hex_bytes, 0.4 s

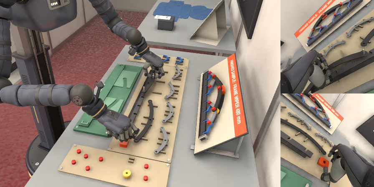R -48 634 612, 13 99 -3, 96 -14 -23, 22, tips 17 21 107, 17 72 108, 6 44 74, -10 40 66, -22 39 59. L 77 624 1007, 0 100 0, -97 0 23, 6, tips 18 -31 107, 18 -60 108, 6 -44 66, -10 -41 58, -21 -40 53. Camera 658, 1 58 81, 100 -2 0

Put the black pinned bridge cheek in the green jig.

800800800800800800C65800800800800800800800800800800800800800800800B98B6881C808808800FFF7F77FB7F38008008008007F37E57FA7F57F1800800800
